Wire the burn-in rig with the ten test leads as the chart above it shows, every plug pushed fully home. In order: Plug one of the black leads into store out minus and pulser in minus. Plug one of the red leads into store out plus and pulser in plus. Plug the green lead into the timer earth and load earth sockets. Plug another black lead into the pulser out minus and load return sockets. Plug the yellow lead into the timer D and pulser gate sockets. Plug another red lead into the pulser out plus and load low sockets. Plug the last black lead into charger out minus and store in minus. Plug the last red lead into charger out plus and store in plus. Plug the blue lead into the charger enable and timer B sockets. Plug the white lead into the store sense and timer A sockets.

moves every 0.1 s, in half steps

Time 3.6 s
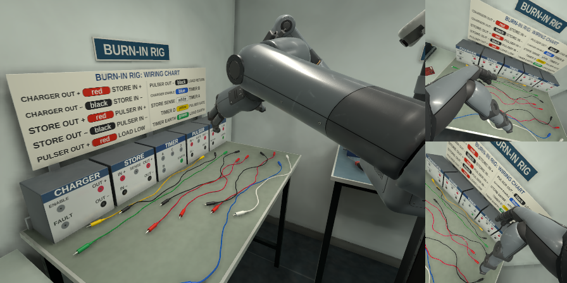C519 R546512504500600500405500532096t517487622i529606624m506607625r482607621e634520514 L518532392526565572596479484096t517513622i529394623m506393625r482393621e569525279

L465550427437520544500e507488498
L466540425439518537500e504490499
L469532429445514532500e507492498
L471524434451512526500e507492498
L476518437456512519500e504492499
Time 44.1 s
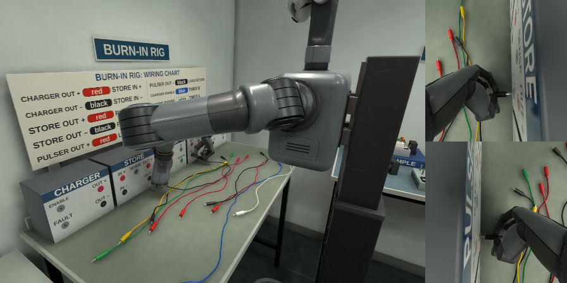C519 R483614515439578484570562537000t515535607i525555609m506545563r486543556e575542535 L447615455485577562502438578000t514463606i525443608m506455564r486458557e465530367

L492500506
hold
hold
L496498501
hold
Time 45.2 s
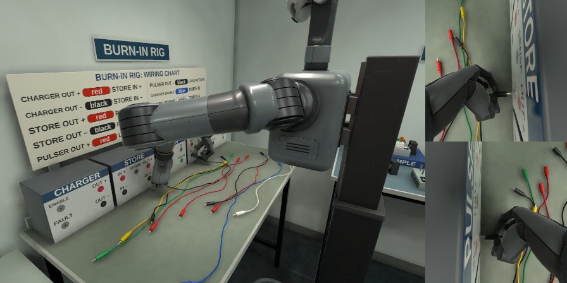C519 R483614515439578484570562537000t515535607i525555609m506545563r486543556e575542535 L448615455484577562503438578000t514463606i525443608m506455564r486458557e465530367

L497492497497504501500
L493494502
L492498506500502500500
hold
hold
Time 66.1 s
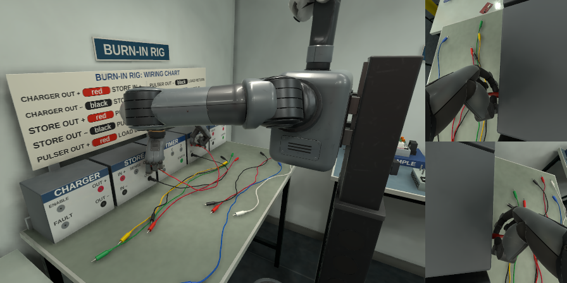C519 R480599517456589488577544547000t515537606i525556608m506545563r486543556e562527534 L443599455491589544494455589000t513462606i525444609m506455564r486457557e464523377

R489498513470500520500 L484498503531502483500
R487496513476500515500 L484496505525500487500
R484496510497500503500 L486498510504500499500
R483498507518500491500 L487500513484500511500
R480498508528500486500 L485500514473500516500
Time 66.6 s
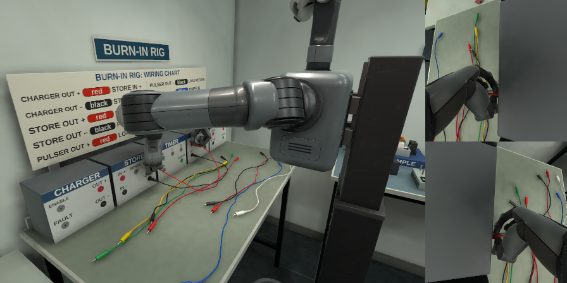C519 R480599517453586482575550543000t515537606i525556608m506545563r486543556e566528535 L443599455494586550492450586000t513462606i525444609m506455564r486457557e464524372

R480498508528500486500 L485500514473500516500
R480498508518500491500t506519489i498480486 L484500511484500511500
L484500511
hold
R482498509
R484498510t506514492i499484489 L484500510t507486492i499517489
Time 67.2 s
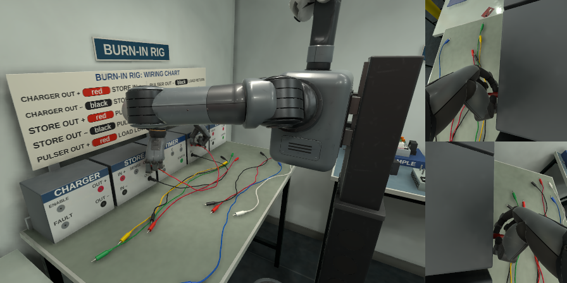C519 R480599517458590491578541548000t514538606i525557609m506545563r486543556e560527533 L443599455489590541495458591000t512461606i525444609m506455564r486457557e464522379

R492500504t502505498i500494497 L492500506t502495498i499506497
R498500499t500499500i500500501 L502500501t500501500i500500501
R500500500t500499500i500501500 L502500501t500501500i500499500
Rt500498500i500501500 Lt500502500i500499500
R500500500t500498499i500502499 Lt500502500i500499499
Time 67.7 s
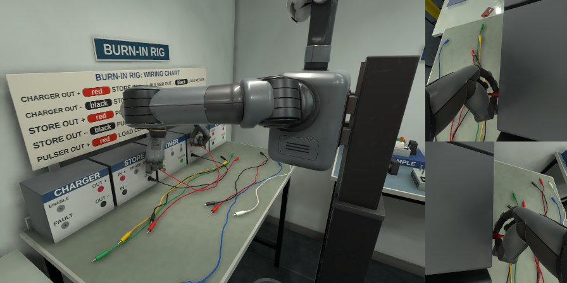C519 R480599517458590491578541548000t513535606i525559609m506545563r486543556e561527533 L443599455489590541495458591000t512464606i525441610m506455564r486457557e464522378

Rt501494501i501505500m500500502r500499502 L502500501t501506501i501495499m500500502r500501501
R503498499t503490502i501509500m500500506r500499505 L503498499t503511502i501491499m500501506r500501505
R506494496t503492502i501506500m500498507r500499506 L506494496t504508502m500500506r500501505
R511488493m500499507r500499505 L513488492499502502500t503505500i500496500m500500506r500501505
R518482489t501499500m500500506r500499505 L520482490499504502500t502501500i500500501m500500505r500501505
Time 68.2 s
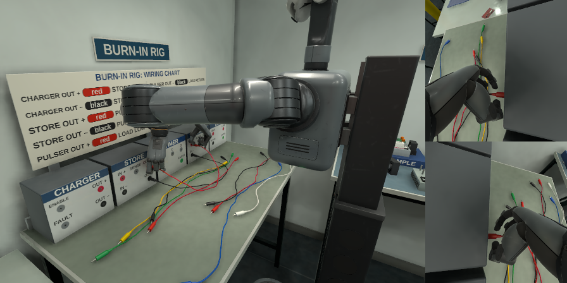C519 R482597516458590491577541548012t516526608i526567609m506543571r487541563e562526534 L445597454488590541497458591013t516474607i526432609m506456571r487459563e464521377

R529480482502496501500t501500500r500499504 L529480482499508504500m500500504r500501504
R539480477504494499500r500499503 L537480477498512506500i500501500m500500503r500501503
R544482475504494499500m500500501 L543482472498514506500
R542486474502494501500 L542486474498516506500
R534492480 L533492482498514506500
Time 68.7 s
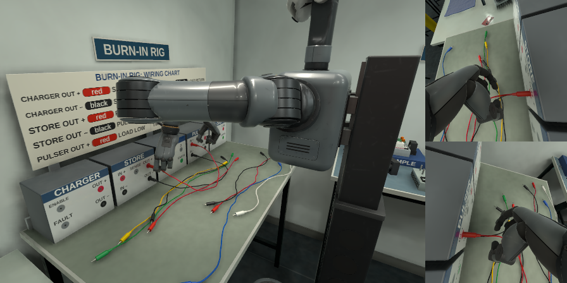C519 R492592510457590491575540553013t517526608i526567609m506544575r487540566e569523537 L456592448489590542510459591013t517474608i526434609m506456575r487460566e464517369

R523494489501496498500 L521494488497508503500e501486490
R510498495 L510498495497504501500e501488498
R501500498500500500500 L503500499
hold
hold
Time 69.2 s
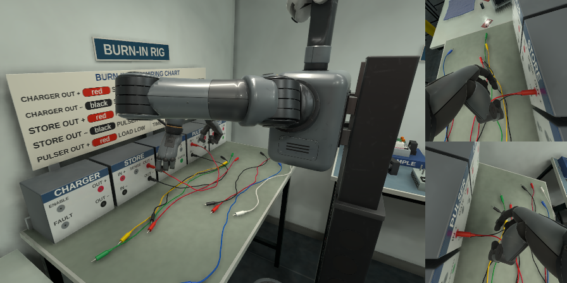C519 R494592509458590491574540554013t517526608i526567609m506544575r487540566e570522537 L457592447489590541513460591013t517474608i526434609m506456575r487460566e465514368

R504500501502502501500 L501500496500496500500
R508500503503506499500 L502502494499492502500
R512502502503510499500 L503502491497486501500
R516502503503516499500 L505502485496480501500
R522504505505520497500 L507504479495472503500
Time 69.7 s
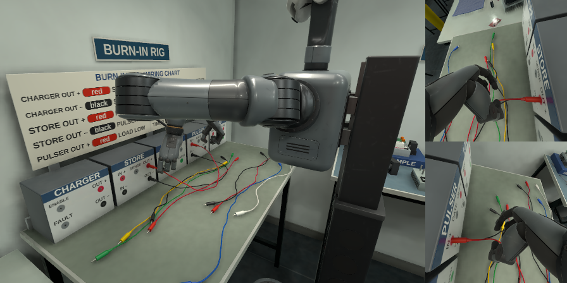C519 R497592510458591498580538547013t517526608i526567609m506544575r487540566e571522538 L458592444482591537502462593013t517474608i526434609m506456575r487460566e465515368

R525504506506524496500 L509504473492468504500
R527504507506528494500 L505504466493466502500
R528502509506528494500 L499504460493464502500
R527502513506528496500 L488504448491464501500
R527502520506528496500 L480502434491464501500
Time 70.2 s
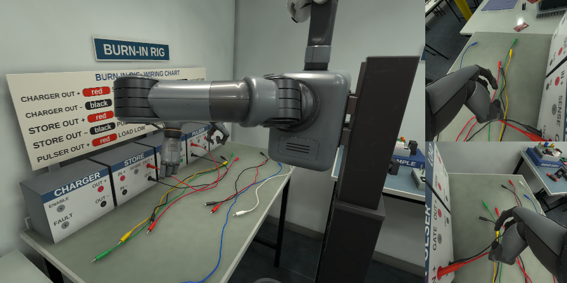C519 R505593513464592513591532527013t517526608i526567609m506544575r487540566e572523538 L457593431470593522471469591013t517474608i526434609m506456575r487460566e465516365

R527502526504528493500 L469500422494464500500
R527500528504528493500 L462500412494466500500
R526500530504528493500 L456502405492466499500
R525500532504528493500 L454502403492464499500
R525502533504528493500 L454500405492464499500
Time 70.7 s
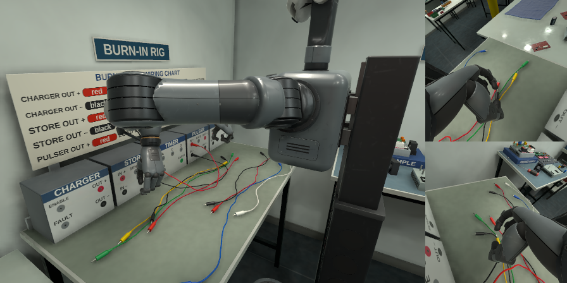C519 R513593522475593525597525502013t517526608i526567609m506544575r487540566e575523539 L445593406465593505442474578013t517474608i526434609m506456575r487460566e469514350

R527504532503528492500 L455502407492466497500
R525510532503528492500 L461510415492466497500
R524516529503528492500 L468516424492466497500
R525526525503528492500 L475526435492464497500
R525534525503528492500 L482534446492464497500e501508498
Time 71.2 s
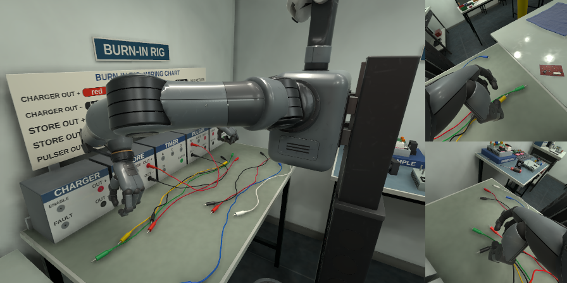C519 R521598530490594533595518477013t517526608i526567609m506544575r487540566e578525539 L436598384469594487419481555013t517474608i526434609m506456575r487460566e472514341

R524540523503526492500e504516499 L489540458493466496500
R523544518500526494500e503516499 L492542468493466496500
R518540515499522496500e503514499 L497540472495472496500
R515532513501516496500 L499534478497478497500
R512520508501512496500 L499522485499484497500
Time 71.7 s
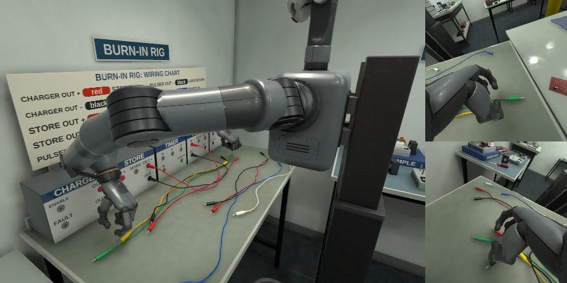C519 R526608535502594534590514458013t517526608i526567609m506544575r487540566e579529539 L435608376478594474406487533013t517474608i526434609m506456575r487460566e471519343

R509514505501508498500 L499514489498490499500
hold
L502502501500498500500
R500500500500500500500
hold
R500500500 L499502497500502500500
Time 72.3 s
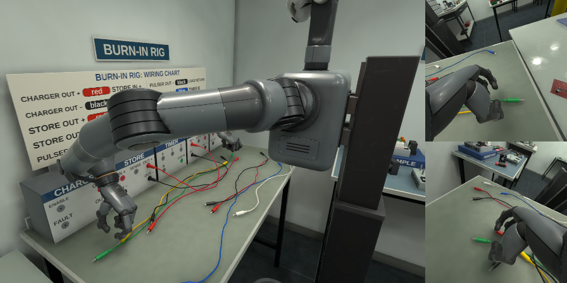C519 R527610535503594534589513455013t517526608i526567609m506544575r487540566e579530539 L435610375479594473405487529013t517474608i526434609m506456575r487460566e471521344

R502510507 L494510492500506500500
R503522516 L492520487500510500500
R504534520500502500500 L489532484500514500500
R504542520 L485542480500516500500
R503542516 L490542484500512500500
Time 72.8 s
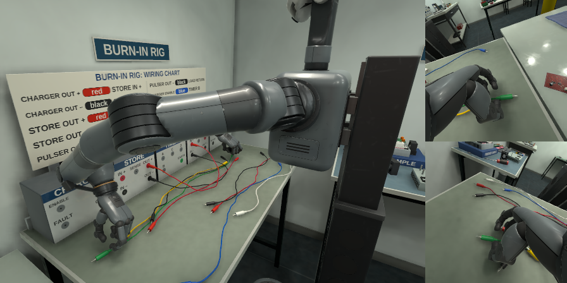C519 R528617539504594534588513454013t517526608i526567609m506544575r487540566e578533538 L432617371477594475409487539013t517474608i526434609m506456575r487460566e471523345

R502534507 L496536492500508500500
R499524502 L499524497
R502514501 L500514500
R503506499 L500508500
hold
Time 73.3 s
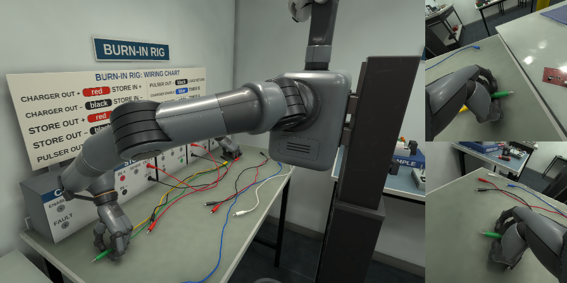C519 R528622540504594534588513454012t517526608i526565608m506543574r487540566e577536537 L432622370476594476410488542012t517474608i526435608m506456575r487460566e470526346

Li500498502
hold
Rt500503500i500499501 Lt501498500i500500502
Rt500505500i499496501 L496504501t501495500i500503502
hold
Ri499496501 L494504500i500504501
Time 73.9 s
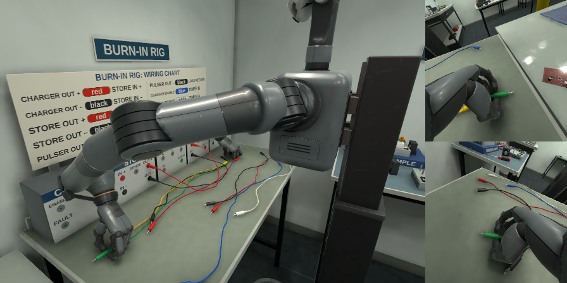C519 R529622540504594534588513454007t517530608i525563609m506544575r487540566e577536537 L432622370476594476410488542008t518470608i526436609m506456575r487460566e470526346

R497502501i499495500 Lt500498500i500505501
Rt500502499 Li500505500
R497504501t500502500i499495500 Lt500498500i500504501
Rt500503500i499495500 Lt500498500i500505501
Rt500499500i500500501 Lt500497500
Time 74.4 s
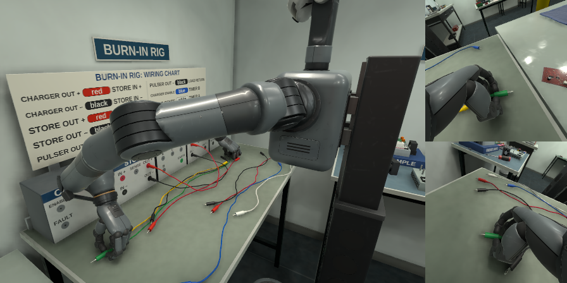C519 R529622540504594534588513454001t517532608i525557609m506544575r487540566e577536538 L431622370476594476410488542002t518467608i525442609m506456575r487460566e470526346

Rt501505497i500496497m500500499r500500499 Lt500498499i500502499
R497502501t502512493i499490493m500500497r500500497 Lt501491495i499507495m500500497r500500498
Rt503517491i499486490 Lt502486492i499513491r500500497
Rt502513494i499489493m500500497r500500497 Lt502485491i499514491m500500497
Rt502509497i499491496m500500497r500500497 Lt503485493i499515492m500500497r500500497
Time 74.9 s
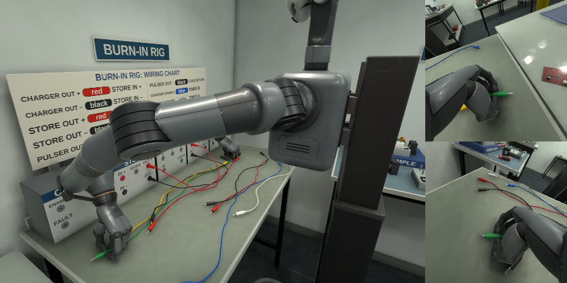C519 R528623540504594534588513455000t516535606i525556607m506544571r487540563e577536538 L431622370476594476410488542000t516465606i525444607m506456572r487460564e470526346

Rt502506499i499494498m500500497 Lm500500497r500500497
Rt503506498m500500497r500500497 Lm500500497
Rm500500497 Li499514491m500500497r500500497
Ri500494496m500500497r500501497
Lm500500497r500499497
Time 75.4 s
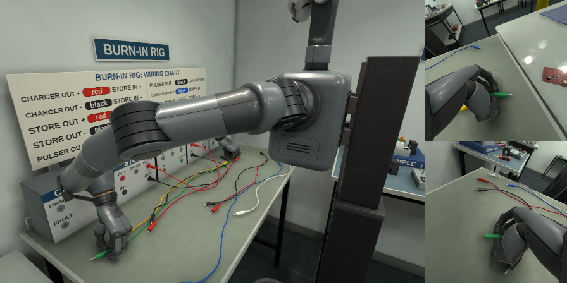C519 R528623540504594534588513455000t516534607i525556608m506544567r487540559e578536538 L431622370476594476410488542000t515464606i525444608m506456567r487460559e470526346

Rm500500497r500501498
Lt505485493m500500497
Lm500499498r500499499
Rm500501499r500502499 L499500502
R500496500 L499494502
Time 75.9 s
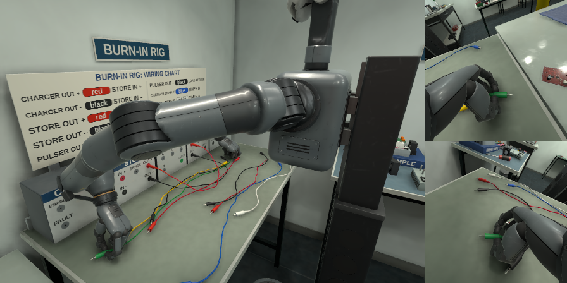C519 R528623540504594534588513455000t516534607i525556608m506544563r486543556e578536538 L431622370476594476410488542000t515464606i525444608m506455564r487458557e470526346

R500490500 L500486500t505486493r500499499
R500482500 L505476497t505491496i499510494m500500499
R503476497 L515470494501504503500t504495498i499507496
R510472495 L527466490501508503500
R516470490499496502500 L541464484503510503500
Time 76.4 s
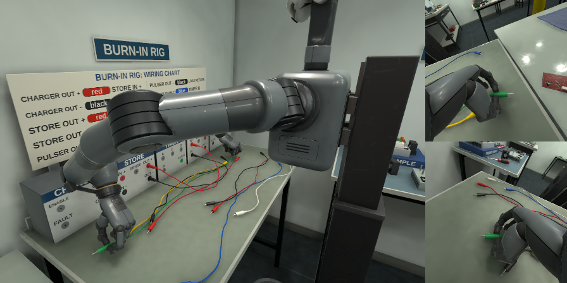C519 R530617539503594534588513455000t516534607i525556608m506545563r486543556e580533539 L435615369473594478412486545000t517466607i525444608m506455563r486457556e472521341

R523470487499494502500 L556462477505514504500
R533470482499492502500 L568464472505518504500t503492497
R545474477501490503500 L580468470505522504500t503490496i499509495m500500501
R556478472501488503500 L583472477507524504500t503488495i499510494
R563482468499488504500 L578472492507526504500t503487494i499512493
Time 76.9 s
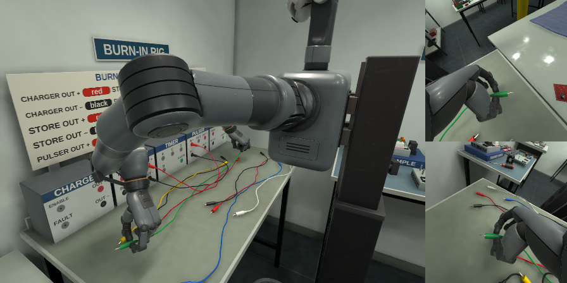C519 R541609533497594535592516464000t516534607i525556608m506545563r486543556e591526541 L455606362466593491423478561000t517465607i525444608m506455563r486457556e485509325

R568486468499486504500 L568472510507528504500t503486493i499513491
R565486469501486504500t503508497i500492496 L553470530507528504500t504484492i499515490
R563484470499484504500t502507498i499493497 L538468551508528503500
R554482476499484504500 L524468569506528502500
R542480487499484504500t502508496i499492495 L512466584506528502500t504486493i499514490
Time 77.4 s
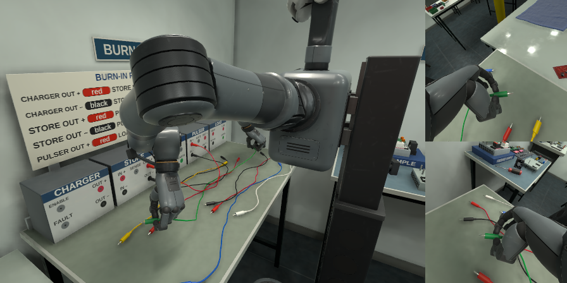C519 R557605525487593533595521478000t517534607i525555609m506545563r486543556e607517540 L466597375462592507443471577000t517465607i525444608m506455564r486457556e490504321

R528478499499482504500t502507497i499493496 L506466595506528502500t503490495i499510493m500500499
R515474511499480504500 L505468599506528500500t503494498i499507496
R501470522499478504500 L507472599506526500500e450510555
R489466532499476504500 L512478599508524501500
R480464542499476504500 L516484598508524501500
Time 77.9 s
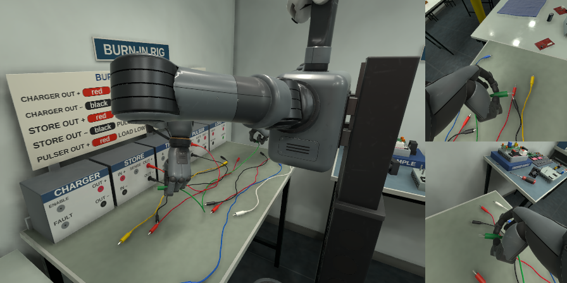C519 R559597529478593529597524496000t517534607i525555609m506545563r486543556e616509537 L468590400464591520463466586000t517466608i525444608m506455563r486457556e478507335

R476464547499476504500 L521490602510522501500
R474470548498476506500 L525498601510520501500
R475480551500476506500 L525502601510518501500m500500501
R477490551500478506500 L528506600511518499500
R479498552497478508500 L530506601511518499500t503492496
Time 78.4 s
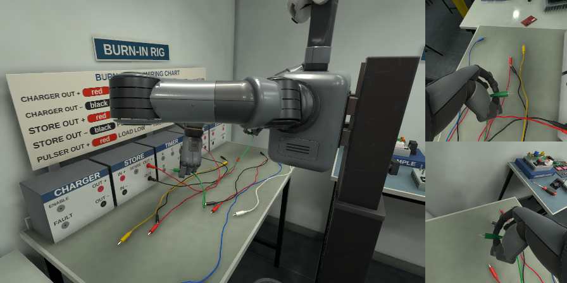C519 R551591543467592521594530519000t517534607i525555609m506545563r486543556e620504534 L476589431470588536481457588000t517466608i525444608m506455563r486457556e467514357

R480510553496478507500 L531506599509516499500t503490495i499509494
R482520555496480507500t503509496i499492495 L531508599509516497500t503489495i499511493e488518587
R484528556495480509500t503510495i499490494 L530508601511518497500t503491496i499509494e494514580
R484534556495480509500t503512494i499489492 L530508601511518497500t503489495i499511493
R484534556496480507500t503514493i499487491 L531508599509516497500t503487494i499512492
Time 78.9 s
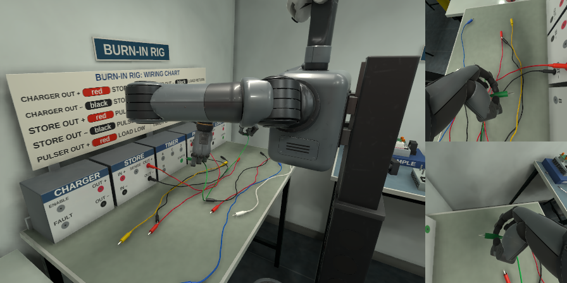C519 R546598558457590508586537535000t516534607i525555608m506545563r486543556e621505534 L485591459479585548494450587000t517466607i525444608m506455564r486457556e464520381

R484534556496480507500t504515492i499486490 L525512595509516497500t504486493i499514491
R483536558495480509500t504516492i499485490 L521520589511516497500t504484492i499515490
R484534556494482506500 L513530582509514499500
R484530549494484506500 L505540573507514498500i499515489
R483528545496484507500 L498546563507512498500
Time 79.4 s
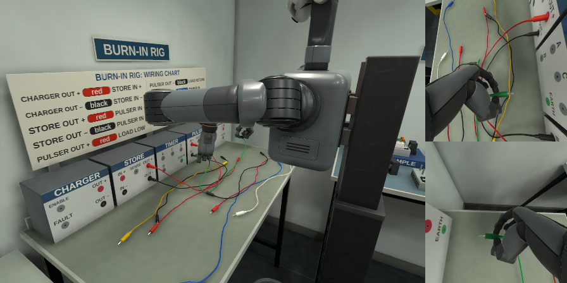C519 R541607573452587495576545547000t516535607i525555608m506545563r486543556e617510537 L490599483488582556504444583000t517465607i525444608m506455564r486457556e469526400

R483526539496488505500 L490550549507508498500
R484520530497490503500 L485550539505506497500
R486516523t504512495i499488492 L482546528504506499500
R489512515500496500500t504508497i499492495e484510505 L483536520
R491508508t504506498i500493496e486504504 L485524512
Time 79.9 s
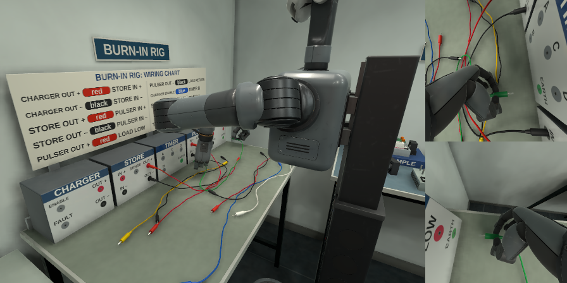C519 R537612580451586489572547551000t517534607i525555609m506545563r486543556e613515539 L486611493492581559508442581000t517465607i525444608m506455564r486457556e473533406

R492504504e489500503 L489514507t504488494i499513491m500500499
R495504503e496502501 L492508504t503492496i499509494
L495504503t503494497i499507495
R500500500
Lt501492497i499507497
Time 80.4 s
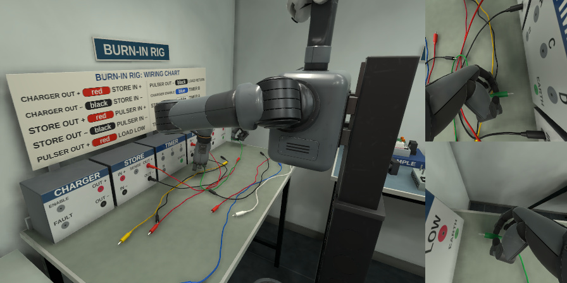C519 R536613580451586490572547551000t518534608i525555609m506545563r486543556e611516539 L485613494491580559508442581000t517466607i525444608m506455563r486457556e473534407

hold
hold
R500500500499500502500
hold
hold
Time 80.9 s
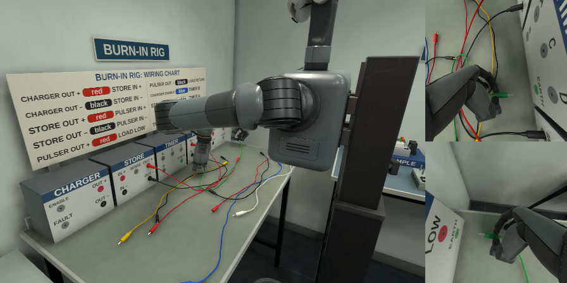C519 R536613580450586489571548551000t518534608i525555609m506545563r486543556e611516539 L485613494491580559508442581000t516466608i525444609m506455563r486457556e473534407

hold
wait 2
R490502505502498501500 L489502503502498501500
R478504510504498501500 L476506509504494501500
R467504517504498501500 L465508516504492499500
R462504519504498501500 L458508518504492499500
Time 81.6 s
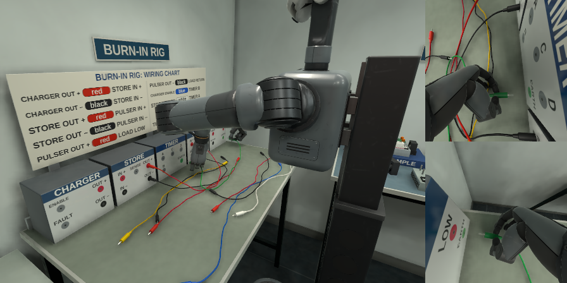C519 R533614582449586490570548553000t518534608i525555609m506545563r486543556e608518540 L481614495489579560506440580000t516466608i525444609m506455563r486457556e474535408

R467504517502498501500 L463504515502494501500
R477502513 L475500513
R487498508 L486498510
R492498504 L494500506
Rt501507497 L496500501
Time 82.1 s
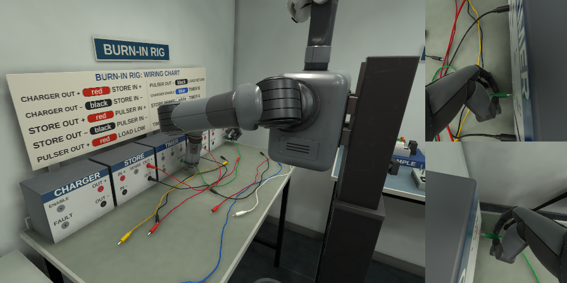C519 R526614586449586491570547554000t518534608i525555609m506545563r486543556e603521541 L474614499487579561503439579000t516465607i525444609m506455563r486457556e475536410

Lt503491496i499508495m500500501
Lt503490495i499510494
Lt504488494i499511493
Lt504486493i499513492
Lt504485492i499514490
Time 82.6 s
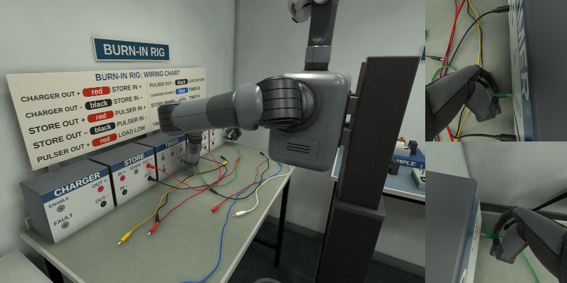C519 R526614586449586491570547554000t517534608i525555609m506545563r486543556e603521541 L474614499487578561503439579000t515465607i525444609m506455564r486457556e475536409

Lt505483491i499516489
hold
hold
hold
hold
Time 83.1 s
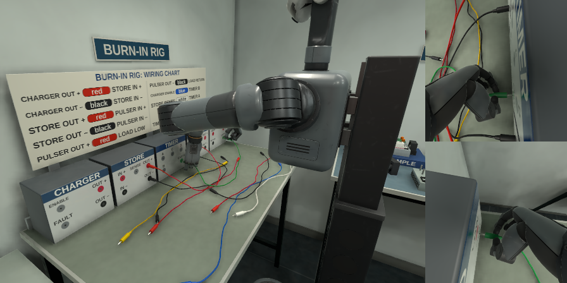C519 R526614586449586491570547554000t517534608i525555609m506545563r486543556e603521541 L473614499487578561503439579000t515464607i525444609m506455564r486457556e475536409

hold
L505500497502498501500
L510500495
L507504498500496500500t505486493i499514491
L499504502501496498500t504490496i499511494m500500499
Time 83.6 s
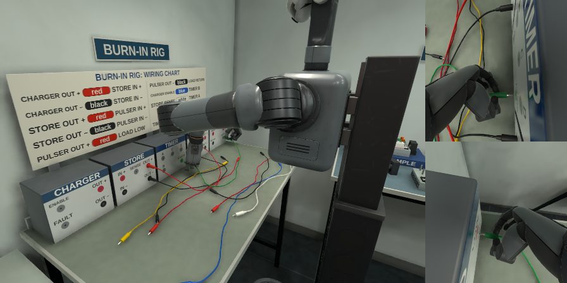C519 R526614586449586491570547554000t517534608i525555609m506545563r486543556e603521541 L474615499486578561501439579000t515464607i525444609m506455564r486457556e475536409

L494502504t504494497i499508495
L492500506
L495500503t504493497
Lt504492496
Lt504490495i499510494m500500501
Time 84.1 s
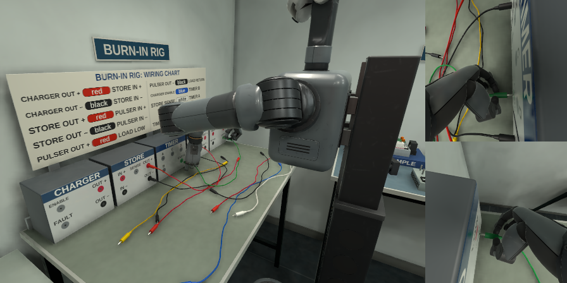C519 R526614586449586491570547554000t517534608i525555609m506545563r486543556e603521541 L474615499486578561501438579000t515465607i525444609m506455563r486457556e475536410

Lt504488495i499511493
Lt505486494i499513492
Lt505485492i499514490
Lt505484491i499516489
hold
hold
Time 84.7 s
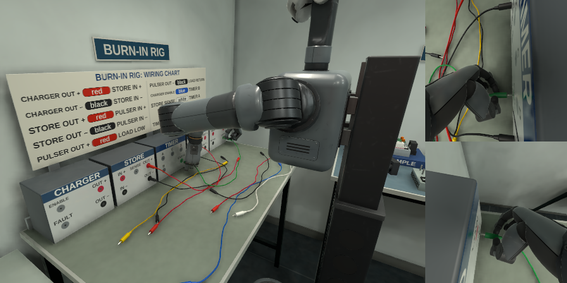C519 R526614586449586491570547554000t517534608i525555609m506545563r486543556e603521541 L474615499486578561501438579000t515464607i525444609m506455564r486457556e475536410

hold
hold
hold
L503498497
L509496492
L506494494499502502500t506486493i499514490
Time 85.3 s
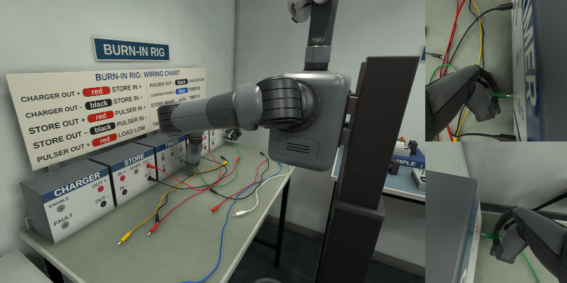C519 R526614586449586491570547554000t517534608i525555609m506545563r486543556e603521541 L474615499486578561501438579000t515464607i525445609m506455564r486457556e475536409

L498492499t505490496i499511493m500500499
L493496502t505494497i499508495
L491498503
L495500503t504493497
Lt504491497
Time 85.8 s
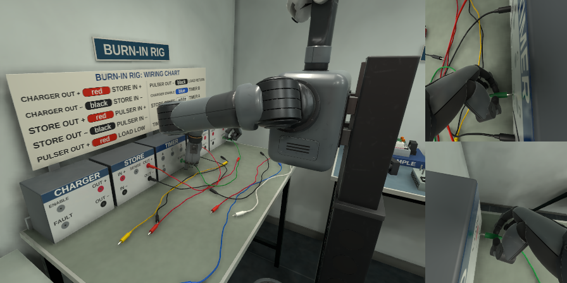C519 R526614586449586491570547554000t517534608i525555609m506545563r486543556e603521541 L473614499486578561502439579000t516465607i525445609m506455563r486457556e475535409

Lt504489496i499510494
Lt504488494i499511492m500500501
Lt505486493i499513491
Lt505485492i499515490
Lt505483491i499516489
